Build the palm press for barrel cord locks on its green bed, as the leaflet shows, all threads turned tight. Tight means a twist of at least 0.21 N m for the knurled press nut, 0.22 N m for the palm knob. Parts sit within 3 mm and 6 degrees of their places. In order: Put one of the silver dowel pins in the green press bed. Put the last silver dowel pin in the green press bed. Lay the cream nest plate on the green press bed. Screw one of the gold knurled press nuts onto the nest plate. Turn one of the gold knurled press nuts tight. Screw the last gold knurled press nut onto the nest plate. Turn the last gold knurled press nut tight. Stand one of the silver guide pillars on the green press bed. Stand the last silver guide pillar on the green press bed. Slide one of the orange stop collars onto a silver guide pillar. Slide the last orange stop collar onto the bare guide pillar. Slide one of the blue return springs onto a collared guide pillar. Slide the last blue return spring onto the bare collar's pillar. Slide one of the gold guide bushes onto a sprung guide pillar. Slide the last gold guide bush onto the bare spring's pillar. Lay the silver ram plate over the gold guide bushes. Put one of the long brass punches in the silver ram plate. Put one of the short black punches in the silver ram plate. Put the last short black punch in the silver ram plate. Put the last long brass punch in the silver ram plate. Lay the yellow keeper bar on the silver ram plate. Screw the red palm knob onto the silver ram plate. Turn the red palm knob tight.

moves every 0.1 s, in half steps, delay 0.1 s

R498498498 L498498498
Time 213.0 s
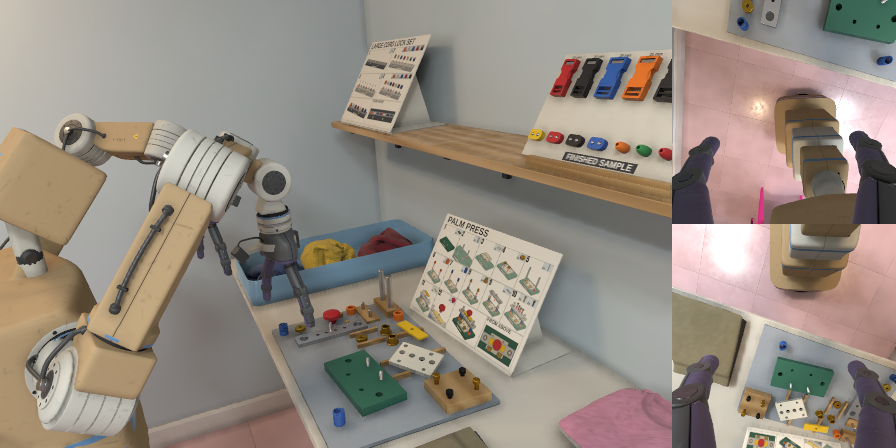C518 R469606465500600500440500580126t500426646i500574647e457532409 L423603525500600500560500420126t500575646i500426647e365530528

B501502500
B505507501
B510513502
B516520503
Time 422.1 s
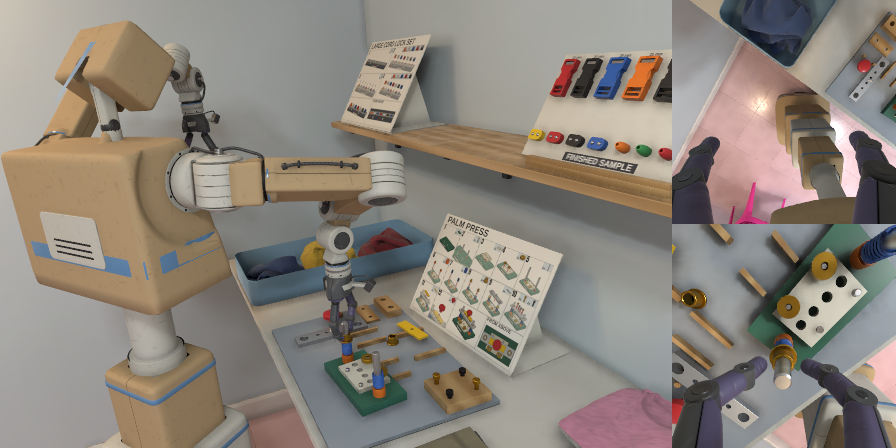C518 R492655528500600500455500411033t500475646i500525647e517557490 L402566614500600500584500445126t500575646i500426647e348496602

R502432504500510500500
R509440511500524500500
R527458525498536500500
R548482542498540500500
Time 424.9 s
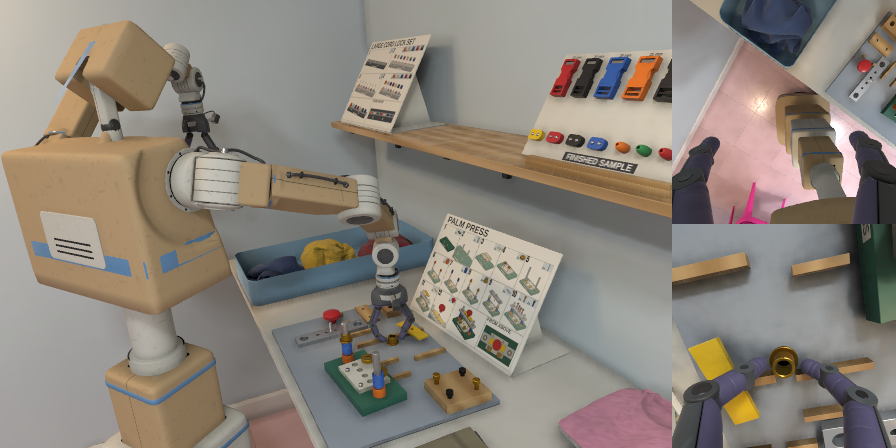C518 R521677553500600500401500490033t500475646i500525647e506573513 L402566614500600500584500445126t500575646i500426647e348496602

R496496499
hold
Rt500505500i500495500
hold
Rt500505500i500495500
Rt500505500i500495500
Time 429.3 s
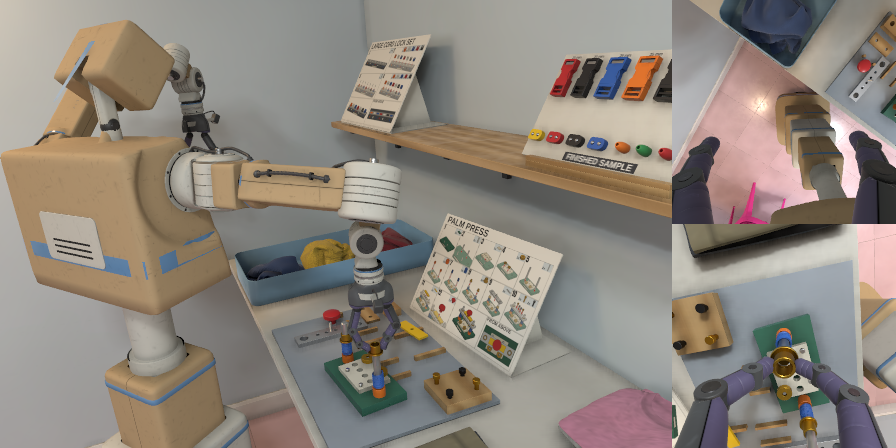C518 R508646492500600500401500490017t500483646i500517646e509552445 L401566614500600500584500445126t500575646i500426647e348496603

R498502500
R498500500
hold
hold
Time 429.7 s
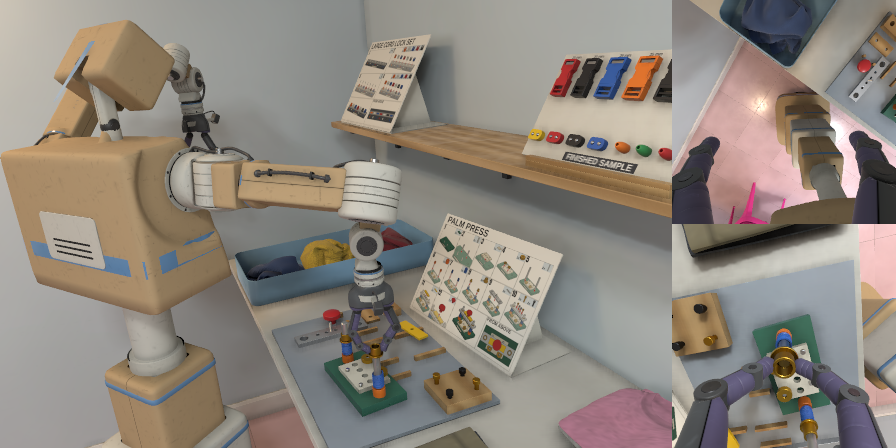C518 R508647492500600500401500490017t500483646i500517646e509552445 L401566614500600500584500445126t500575646i500426647e348496603

R496514499
R496534499
R498544498
R498538500
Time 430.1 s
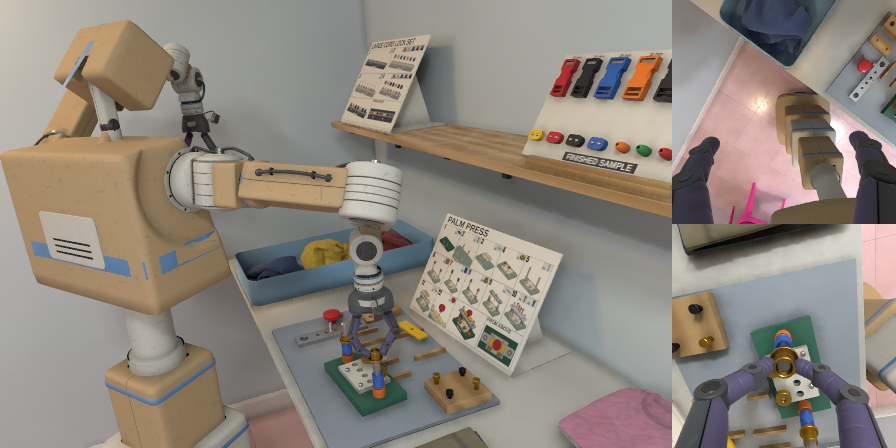C518 R508649492500600500401500490017t500483646i500517646e510553447 L401566614500600500584500445126t500575646i500426647e348496603

R498526500
R498514498
R496504499
hold
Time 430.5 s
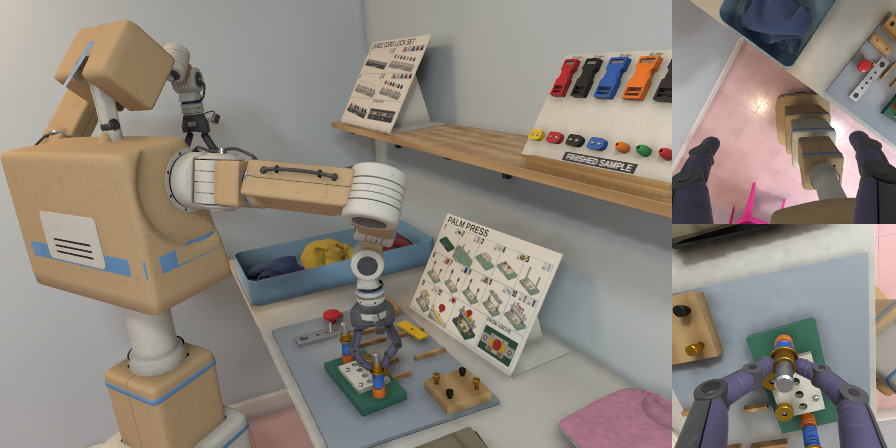C518 R508657492500600500401500490017t500483646i500517646e511554449 L402566614500600500584500445126t500575646i500426647e348496603

hold
hold
R498498500t500505498i500493498
Rt500499500i500499500
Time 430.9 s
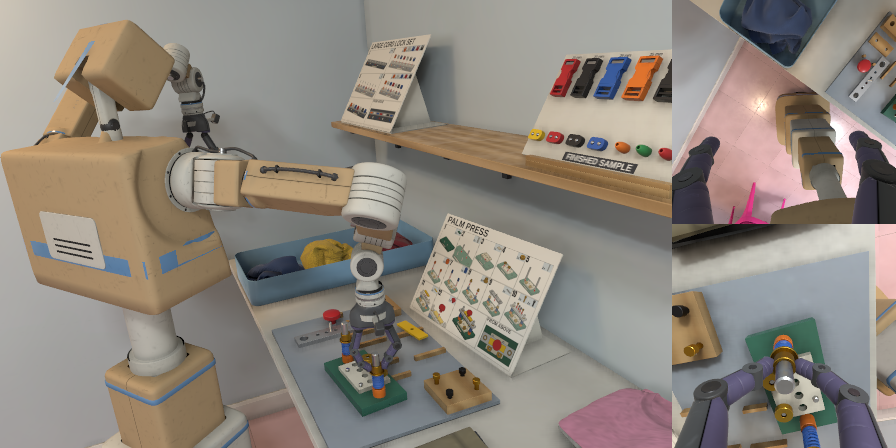C518 R508658492500600500401500490017t500483646i500517646e511555449 L401566614500600500584500445126t500575646i500426647e348496603

Rt500498500i500502500
Rt500496500i500504500
Rt500494500i500506500
Ri500506500
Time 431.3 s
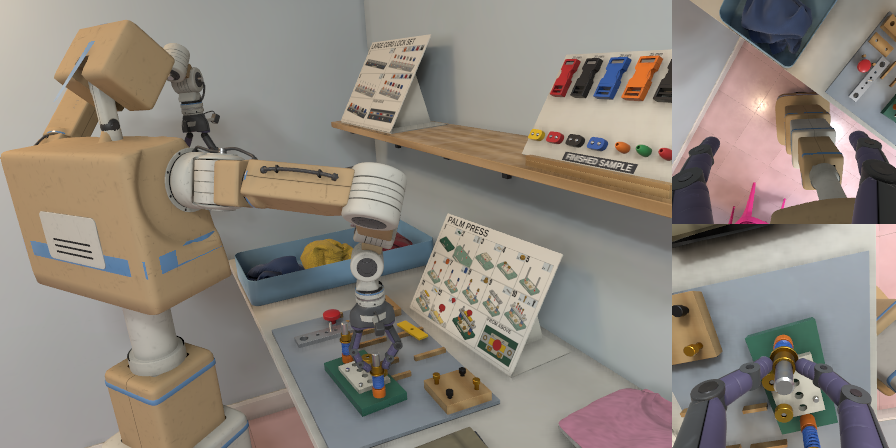C518 R508658492500600500401500490022t500481646i500519647e511555449 L401566614500600500584500445126t500575646i500426647e348496603

Ri500504500
hold
R498488500
R498476500
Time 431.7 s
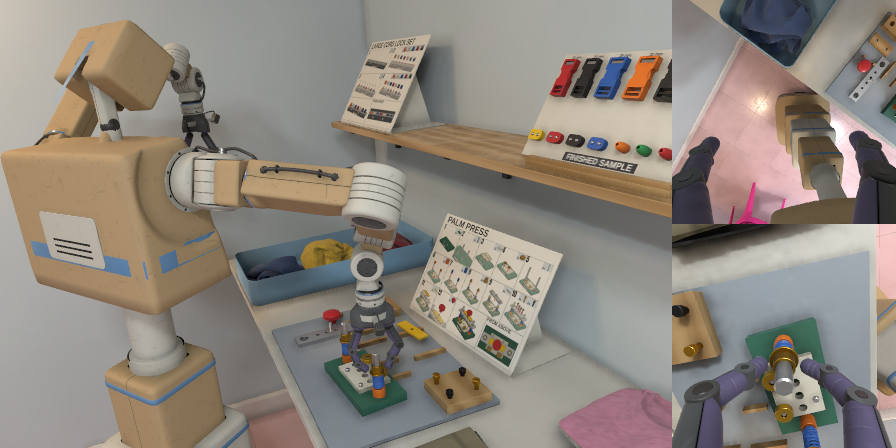C518 R508658492500600500401500490032t500475646i500524647e511555449 L402566614500600500584500445126t500575646i500426647e348496603

R498458498
R496438499500498500500
R495432507
R491440521500496500500
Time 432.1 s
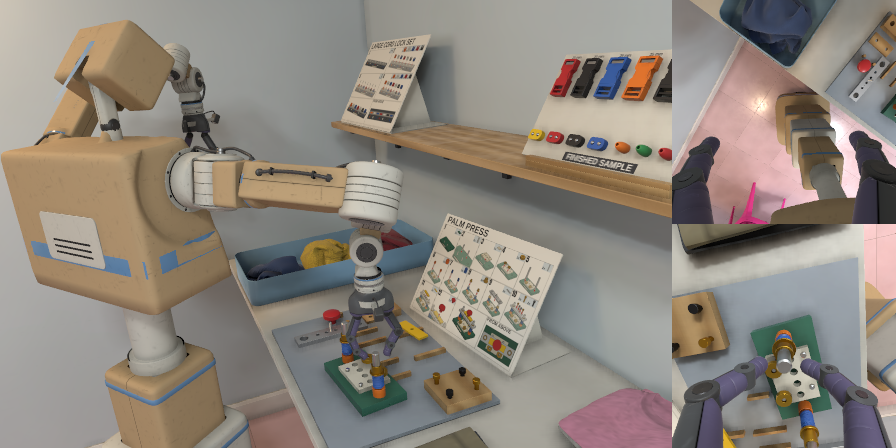C518 R508648492500600500401500489032t500475646i500524647e510553446 L401566614500600500584500445126t500575646i500426647e348496603

R481458545500494500500
R473476574498492500500e536498582 Le504504500
R465490593498492500500
R464496599500494500500
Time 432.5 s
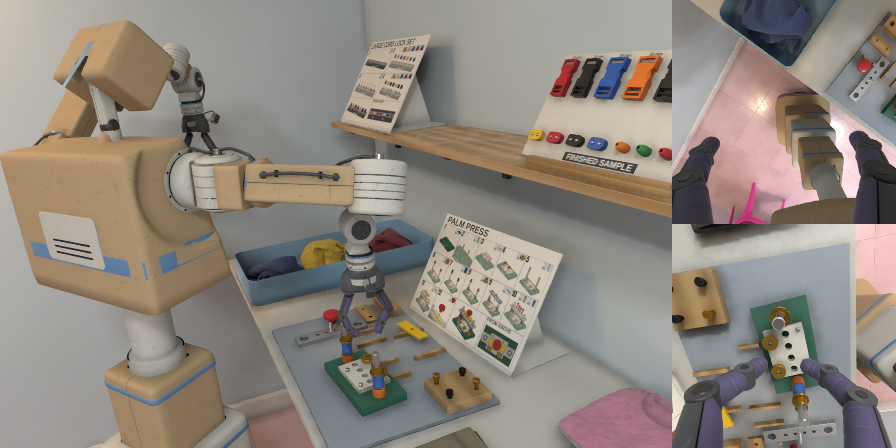C518 R504641504500600500401500485032t500475646i500524647e513552453 L401566614500600500584500445126t500575646i500426647e348496603

R462500596500494500500e523496616
R462500596500494500500e512490626
R464500597500492500500e501492623
R464506597502492500500e492500612
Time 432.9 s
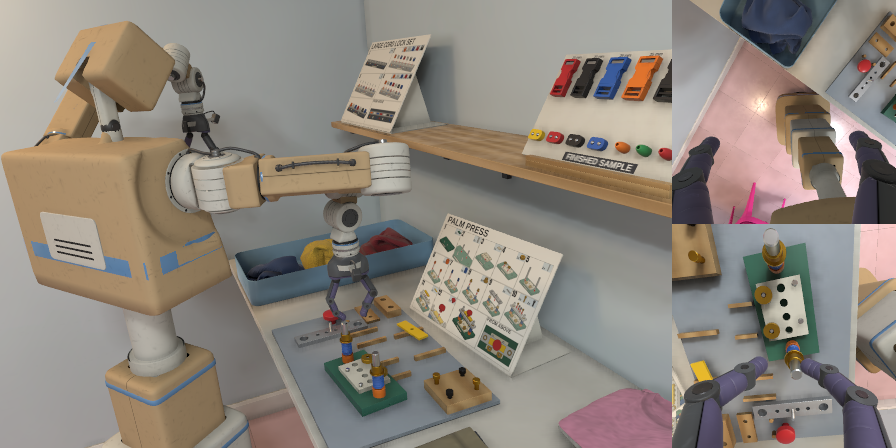C518 R498642521500600500402500481032t500475646i500524647e518551478 L402566614500600500584500445126t500575646i500426647e348497603

R465518591502494500500
R465534589502494500500
R468542585502494500500
R468548585502494500500
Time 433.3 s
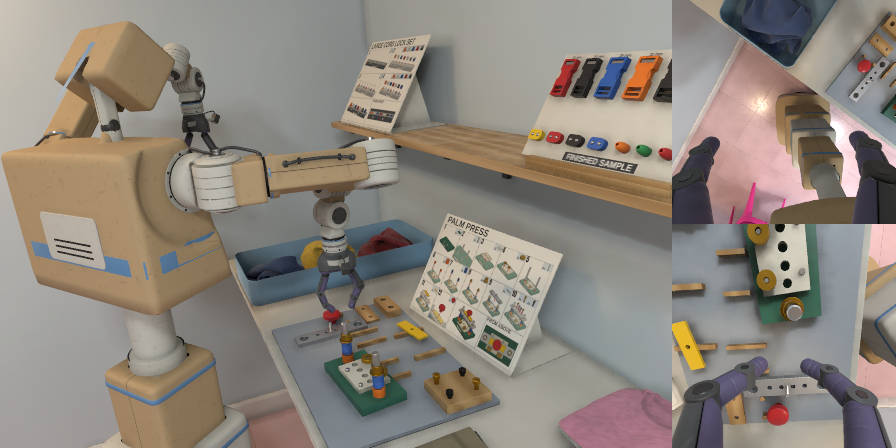C518 R491646541500600500403500476032t500475646i500524647e515552501 L401566614500600500584500445126t500575646i500426647e348497602

R468548585502494500500
R468548585502492500500
R469546578502492500500
R476538564502494498500
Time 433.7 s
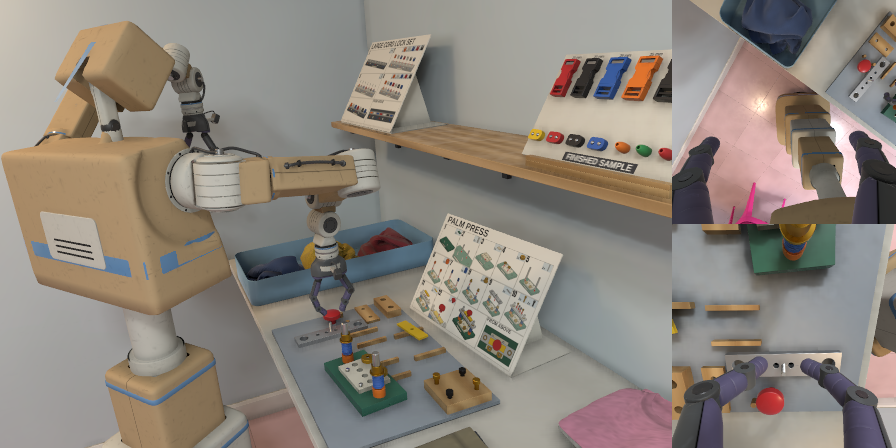C518 R484657559500600499404499472032t500475646i500524647e506560519 L401566614500600500584500445126t500575646i500426647e348496602

R484530546502494498500
R489524528502494500500
R494516513502494500500
hold
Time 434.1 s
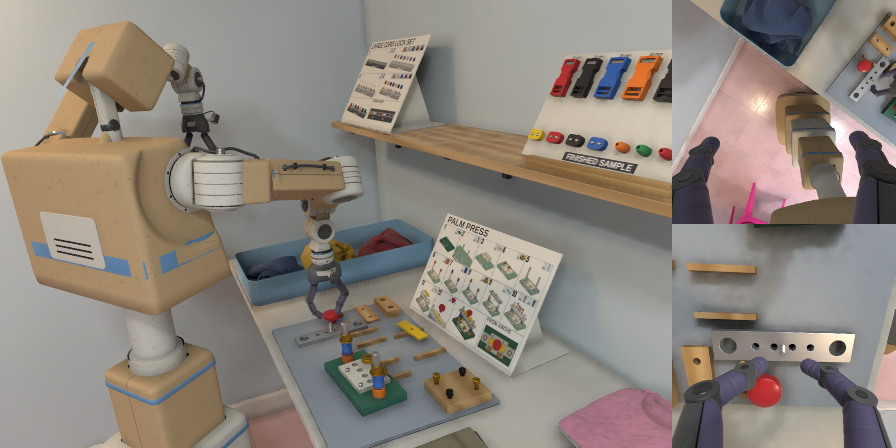C518 R480664570500600499406499467032t500475646i500524647e497565528 L401566614500600500584500445126t500575646i500426647e348496602

hold
hold
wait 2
R500498496
hold
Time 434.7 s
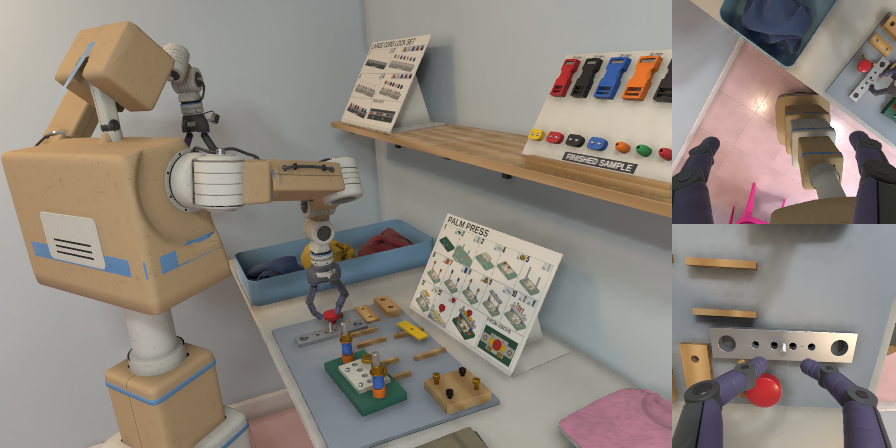C518 R480665571500600500406500466032t500475646i500524647e497566529 L401566614500600500584500445126t500575646i500426647e348496602

hold
hold
R500508496t500505500i500495500
R501520496
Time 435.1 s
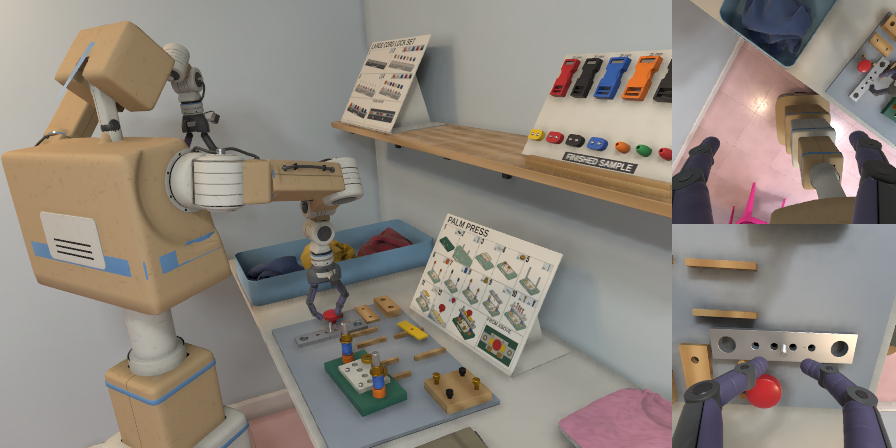C518 R481665570500600500406500466032t500475646i500524647e497566528 L401566614500600500584500445126t500575646i500426647e348497602

R500532496t500505500i500495500
R498536498t500502499i500497499
R498528496t500506498i500492497
R498514498t500502499i500497499
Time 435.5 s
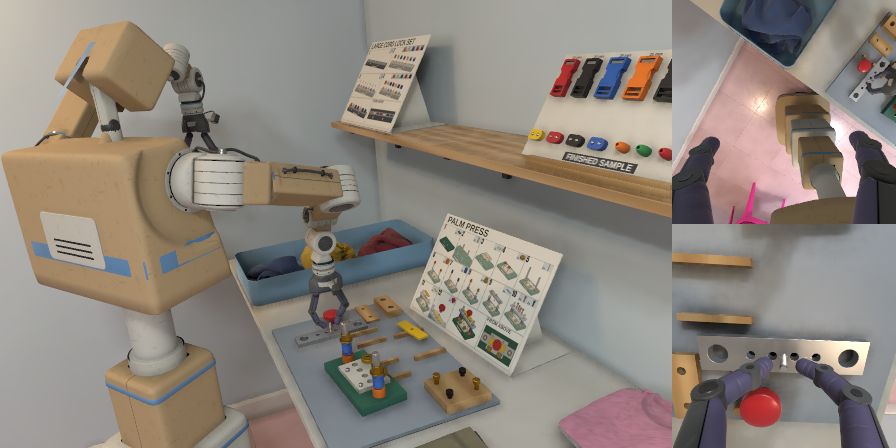C518 R481673570500600500406500466021t500481646i500519646e495570529 L401566614500600500584500445126t500575646i500426647e348497602

Rt500505499i500493498
R500500498t500506498i500490497
Rt500497502i500503502
Rt500495502
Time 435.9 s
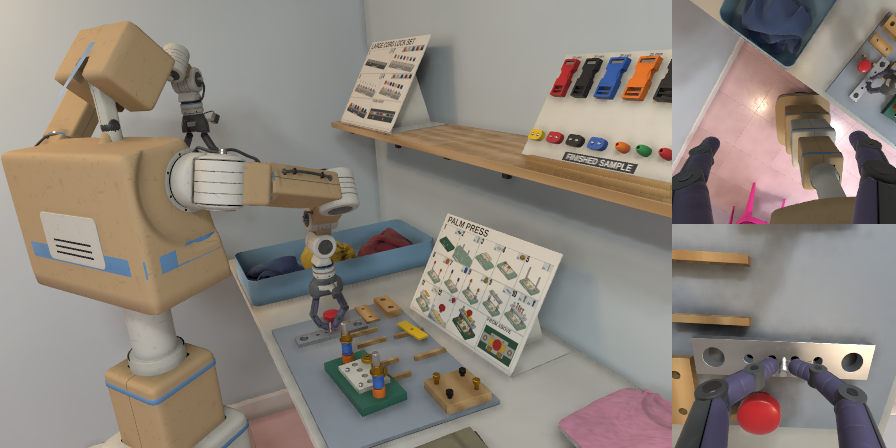C518 R481674570500600500406500466007t500487644i500510644e494571529 L401566614500600500584500445126t500575646i500426647e348496602

Rt500500502i500506503
hold
Rt500505500
Rt500505500
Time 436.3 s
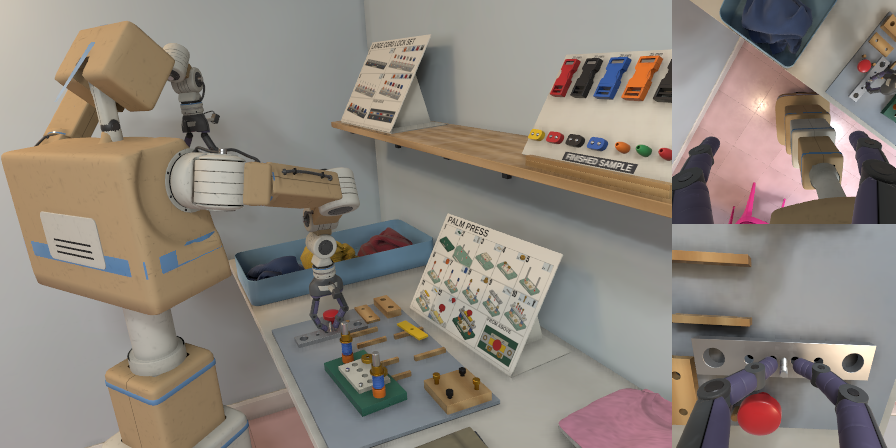C518 R481674570500600500406500466014t500486646i500517647e495571529 L401566614500600500584500445126t500575646i500426647e348497602

Rt500505500
Rt500505500
Rt500504498i500494498
Rt500510494i500483493
R496496499t500516491i500474488
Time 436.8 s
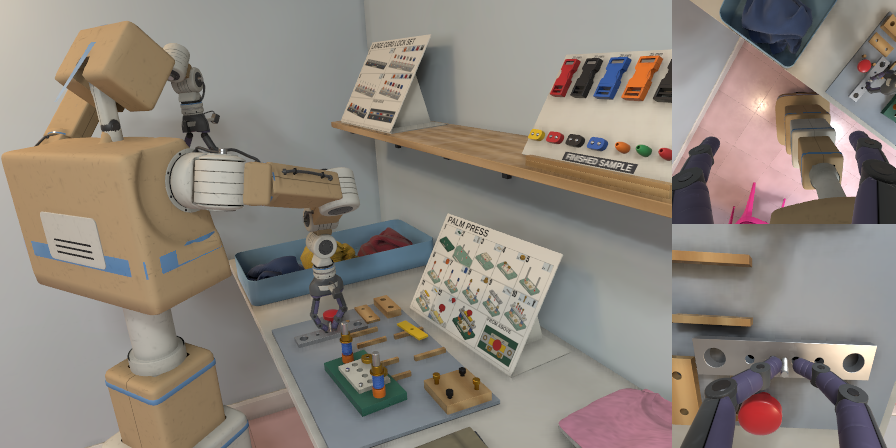C518 R481674570500600500406500466010t500490647i500517647e495571529 L401566614500600500584500445126t500575646i500426647e348496602

Rt500514493i500479490
R498494500t500511495i500484493
R498482500
R500468498500504500500t500512494i500484492
